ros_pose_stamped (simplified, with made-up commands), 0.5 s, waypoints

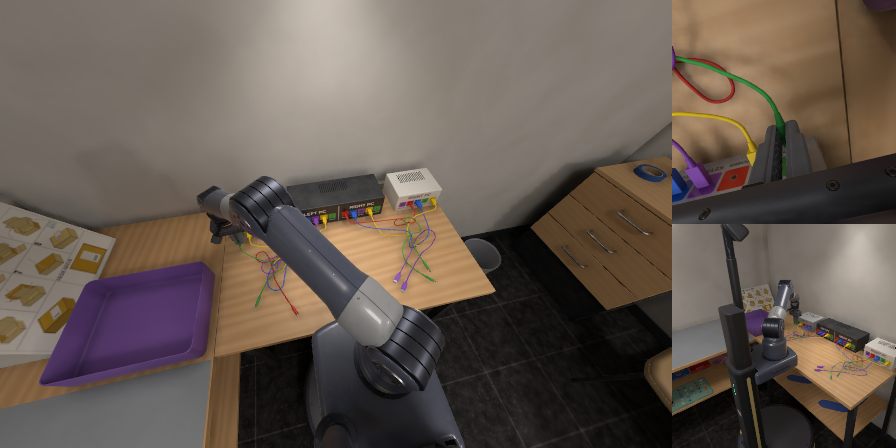R 543 405 56, 1 0 -100, -7 100 0, 7. Base. Head -12 53. Camera 14 140 770, 59 -12 -80, -20 -98 0
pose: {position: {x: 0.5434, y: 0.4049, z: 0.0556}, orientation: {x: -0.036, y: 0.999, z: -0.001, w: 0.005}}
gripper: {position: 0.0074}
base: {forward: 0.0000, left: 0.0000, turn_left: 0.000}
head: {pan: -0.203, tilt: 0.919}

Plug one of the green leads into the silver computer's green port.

pose: {position: {x: 0.5524, y: 0.4051, z: 0.0511}, orientation: {x: -0.041, y: 0.999, z: -0.003, w: 0.009}}
gripper: {position: 0.0000}
